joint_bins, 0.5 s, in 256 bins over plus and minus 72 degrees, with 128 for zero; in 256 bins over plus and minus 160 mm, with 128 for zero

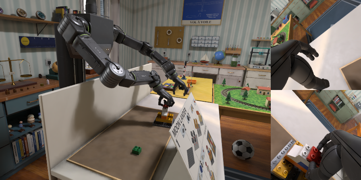R joints 47 9 -80 80 12 -72 75, 518 51 112, 0 0 -100, 100 4 0, 18, tips 14 18 91, 14 60 91, 5 37 61, -8 33 54, -18 33 48. L joints 62 50 -90 90 35 -48 67, 578 250 150, 0 0 -100, -100 -5 0, 56, tips 13 -5 104, 20 -73 105, 5 -73 105, -9 -33 56, -18 -32 50. Torso joints 842. Base. Camera 643 -920 481, -30 91 -27, 95 32 3

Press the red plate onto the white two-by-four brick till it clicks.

127 129 128 129 127 128 128 54 128 128 128 128 128 128 128 128 128 128 128 128 128 128 128 128 128 128 128 128 128 128 176 128 128 128 128 128 128 128 128 128 128 128 128 128 128 128 128 128 128 128
